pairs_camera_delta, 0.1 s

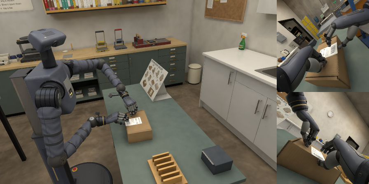R -93 202 1259, 79 45 41, 58 -77 -28, 32, tips 15 23 125, 21 70 126, 4 70 125, -13 70 122, -27 73 109. L -53 167 1333, 25 95 17, -46 -4 89, 0, tips 15 -48 121, 22 -52 126, 4 -48 123, -13 -51 122, -27 -53 109. Base. Camera 1664, -6 -88 -47

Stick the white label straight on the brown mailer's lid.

R: position x=+5 y=-3 z=+1 rotation rx=+0.0 ry=+0.0 rz=+0.1 grip=+1 thumb thumb_x=+0 thumb_y=+0 thumb_z=+0 index index_x=+0 index_y=+0 index_z=+0 middle middle_x=+0 middle_y=+0 middle_z=+0 ring ring_x=+0 ring_y=+0 ring_z=+0 little little_x=+0 little_y=+0 little_z=+0 | L: position x=-1 y=+7 z=+4 rotation rx=+0.2 ry=-0.4 rz=+0.6 thumb thumb_x=+4 thumb_y=-22 thumb_z=-11 index index_x=-3 index_y=+19 index_z=-9 middle middle_x=+0 middle_y=+6 middle_z=-3 ring ring_x=+0 ring_y=+0 ring_z=+0 little little_x=+0 little_y=+0 little_z=+0 | base forward=+0 left=+0 turn_left=+0.0
